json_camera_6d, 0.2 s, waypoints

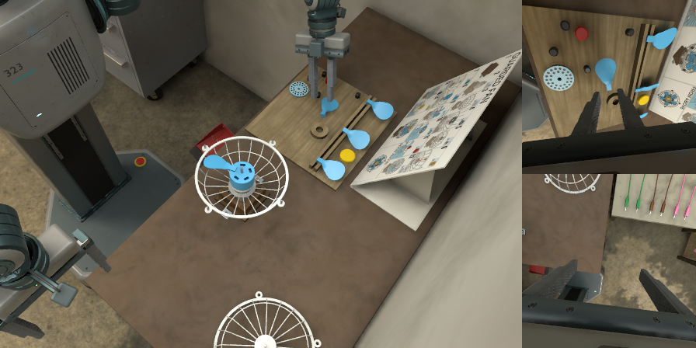R -315 203 697, -3 49 87, -63 67 -40, 128. L 166 -213 1134, 9 80 59, 86 23 -45, 35. Base. Camera 952, 3 -49 -87
{"right": {"position": [-0.315, 0.203, 0.697], "rotation": [0.775, 0.562, -0.288, -0.631, 0.666, -0.399], "gripper": 0.128}, "left": {"position": [0.166, -0.213, 1.134], "rotation": [0.497, -0.549, 0.672, 0.863, 0.233, -0.448], "gripper": 0.035}, "base": [0.000, 0.000, 0.000]}

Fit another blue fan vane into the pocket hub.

{"right": {"position": [-0.315, 0.203, 0.697], "rotation": [0.775, 0.561, -0.289, -0.631, 0.666, -0.398], "gripper": 0.128}, "left": {"position": [0.167, -0.204, 1.140], "rotation": [0.499, -0.549, 0.670, 0.861, 0.229, -0.454], "gripper": 0.031}, "base": [0.000, 0.000, 0.000]}
